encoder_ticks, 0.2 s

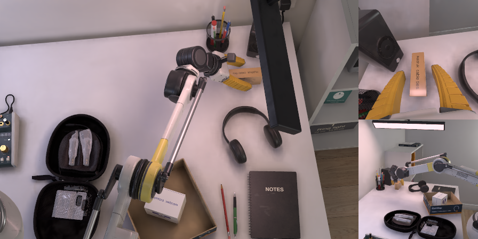R joints -23 80 109 -40 70 68, 908 194 39, 55 -43 -72, -62 -79 -1, 73. Torso joints 28. Camera 209 -184 1553, 27 27 -93, 65 -76 -4
1791,2961,3291,1589,2842,2826,73,28

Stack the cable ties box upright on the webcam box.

1791,2961,3291,1589,2842,2826,33,28
